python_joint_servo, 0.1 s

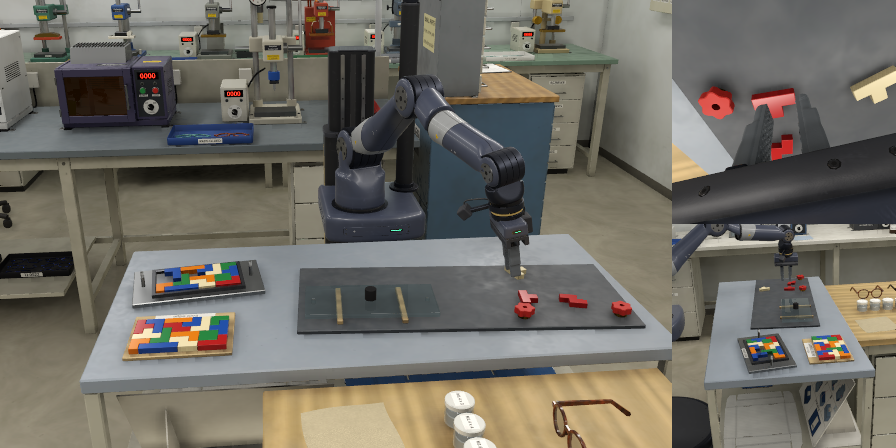R joints -18 62 36 11 79 108, 664 240 82, 0 19 -98, -100 2 1, 24. Torso joints 424. Base. Camera 1923 -259 716, -92 9 -38, 10 99 0
arm.servo_j([-0.316, 1.076, 0.635, 0.185, 1.377, 1.877])
arm.gripper.move(0.024)
torso.move(0.424)
base.move(0.000, 0.000, 0.000)

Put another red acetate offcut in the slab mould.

arm.servo_j([-0.396, 1.186, 0.450, 0.180, 1.395, 2.124])
